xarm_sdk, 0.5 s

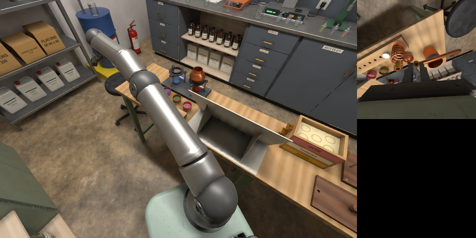R 778 133 206, 23 -34 -91, 96 25 15, 15. Base. Head -21 53. Camera 2 123 703, 56 -22 -80, -36 -93 0
arm.set_servo_cartesian([778.4, 133.3, 206.1, 170.5, 22.6, 100.7])
arm.set_gripper_position(118)
base.move(0.0, 0.0, 0.0)
head.move(-21.4, 52.8)

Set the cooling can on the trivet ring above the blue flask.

arm.set_servo_cartesian([784.4, 123.9, 168.8, 178.5, 36.9, 118.2])
arm.set_gripper_position(57)
